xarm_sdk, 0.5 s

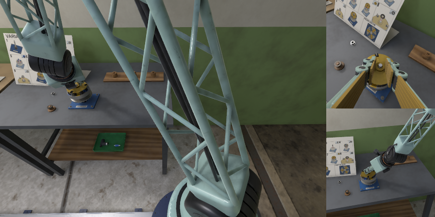R 800 172 138, 70 -6 -71, -9 -100 0, 27. Base. Camera 44 163 607, 55 -40 -74, -59 -81 0
arm.set_servo_cartesian([800.3, 172.4, 138.1, 179.7, -44.5, -4.8])
arm.set_gripper_position(129)
base.move(0.0, 0.0, 0.0)

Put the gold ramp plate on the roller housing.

arm.set_servo_cartesian([800.1, 172.5, 129.0, 179.8, -44.4, -1.8])
arm.set_gripper_position(72)
